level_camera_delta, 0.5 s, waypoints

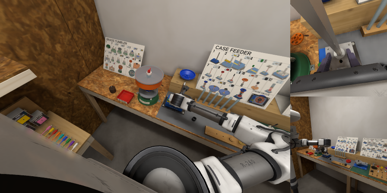R 239 598 470, 30 74 60, 90 0 -44, 48. Base. Camera 669, 0 77 64, 100 0 0

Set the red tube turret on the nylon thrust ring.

R513458443500500500495 B500500500
